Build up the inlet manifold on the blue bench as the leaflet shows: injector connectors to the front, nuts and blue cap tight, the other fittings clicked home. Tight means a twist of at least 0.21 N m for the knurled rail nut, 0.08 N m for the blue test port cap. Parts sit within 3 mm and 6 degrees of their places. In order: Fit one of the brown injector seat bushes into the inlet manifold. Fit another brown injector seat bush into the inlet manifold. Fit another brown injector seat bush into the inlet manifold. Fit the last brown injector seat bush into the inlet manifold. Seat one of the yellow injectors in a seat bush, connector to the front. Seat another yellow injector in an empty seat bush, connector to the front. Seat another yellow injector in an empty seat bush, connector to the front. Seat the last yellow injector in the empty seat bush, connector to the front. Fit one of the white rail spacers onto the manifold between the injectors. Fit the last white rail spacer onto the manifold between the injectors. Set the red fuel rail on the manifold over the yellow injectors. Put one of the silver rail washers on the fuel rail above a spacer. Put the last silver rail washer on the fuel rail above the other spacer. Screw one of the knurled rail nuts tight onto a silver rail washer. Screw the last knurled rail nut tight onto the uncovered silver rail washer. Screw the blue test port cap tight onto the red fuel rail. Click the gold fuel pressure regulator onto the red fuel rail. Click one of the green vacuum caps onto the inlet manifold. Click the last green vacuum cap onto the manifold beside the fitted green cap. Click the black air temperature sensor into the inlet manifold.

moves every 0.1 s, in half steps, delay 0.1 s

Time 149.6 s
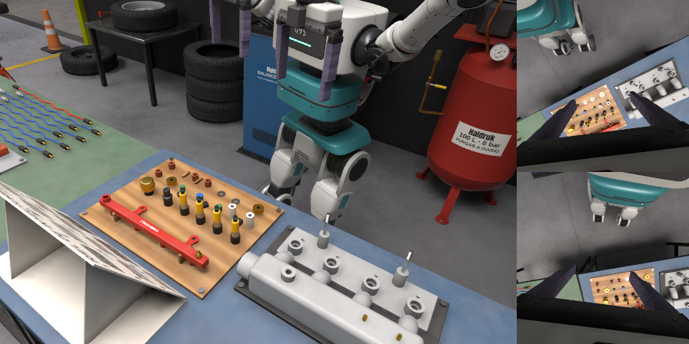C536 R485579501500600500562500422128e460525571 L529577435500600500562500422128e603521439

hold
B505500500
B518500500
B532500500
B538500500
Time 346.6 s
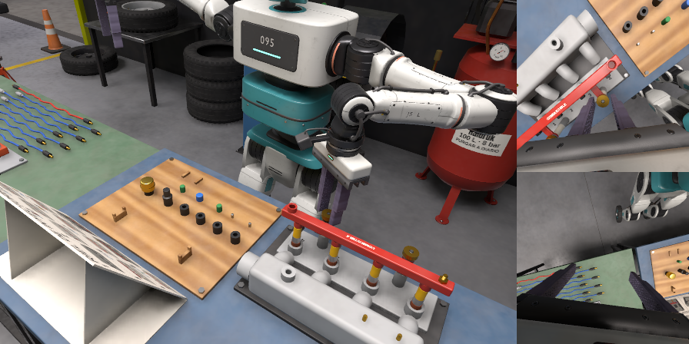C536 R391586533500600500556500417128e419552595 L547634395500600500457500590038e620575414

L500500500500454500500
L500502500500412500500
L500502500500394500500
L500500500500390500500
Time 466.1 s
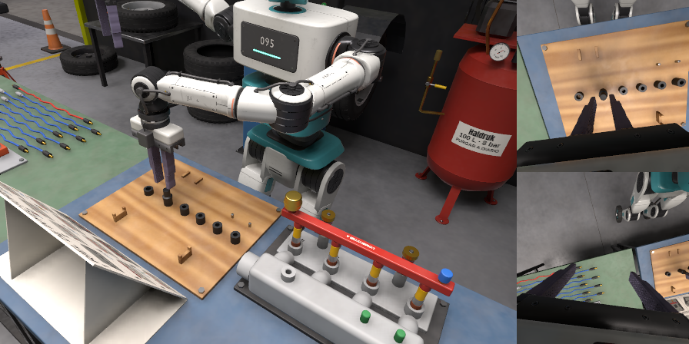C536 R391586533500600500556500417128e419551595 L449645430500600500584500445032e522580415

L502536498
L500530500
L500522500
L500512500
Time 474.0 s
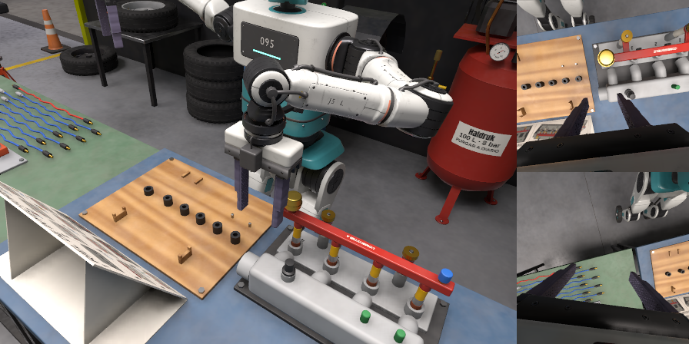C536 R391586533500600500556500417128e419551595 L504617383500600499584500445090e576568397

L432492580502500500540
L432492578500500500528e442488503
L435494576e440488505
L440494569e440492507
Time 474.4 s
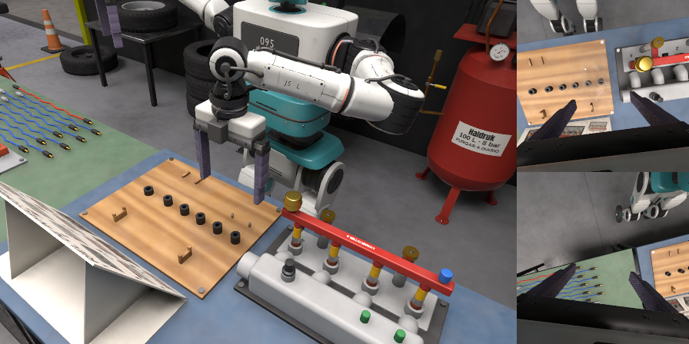C536 R391586533500600500556500417128e419551595 L491616398501600499584499445128e563566398

L453494554e457492508
L468496537
L485498517
hold
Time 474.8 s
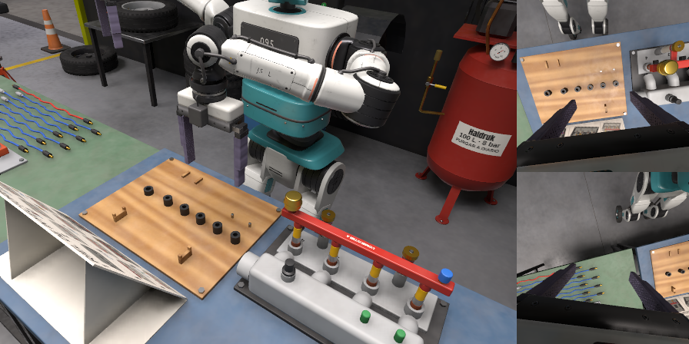C536 R390586533500600500556500417128e419551595 L483615407501600499584499445128e555565399

hold
hold
hold
hold
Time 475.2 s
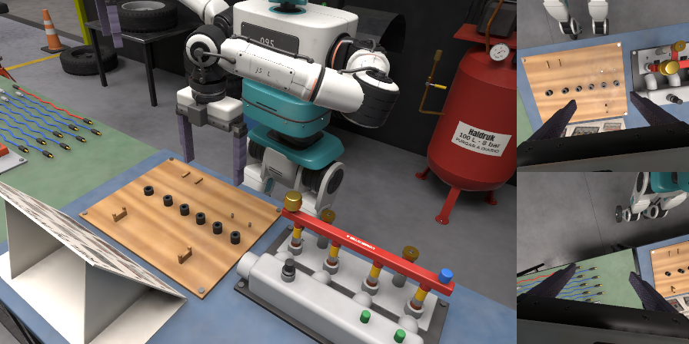C536 R391586533500600500556500417128e419551595 L483615407500600500584499445128e555565399

hold
hold
hold
hold
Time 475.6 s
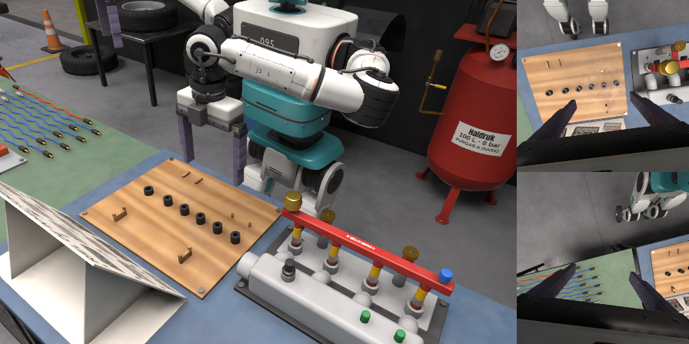C536 R391586533500600500556500417128e419551595 L483615407500600500584500445128e556565399

hold
hold
hold
hold
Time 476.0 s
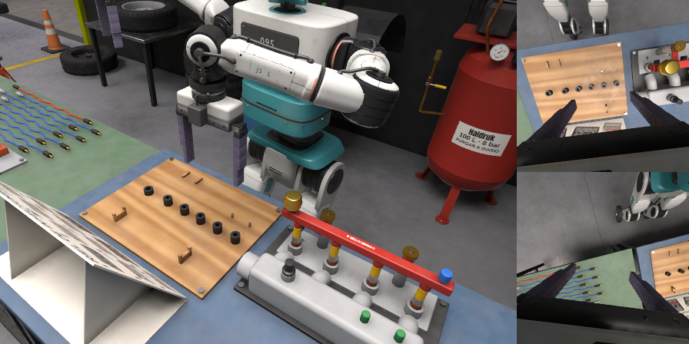C536 R391586533500600500556500417128e419551595 L483615407500600500584500445128e556565399

done
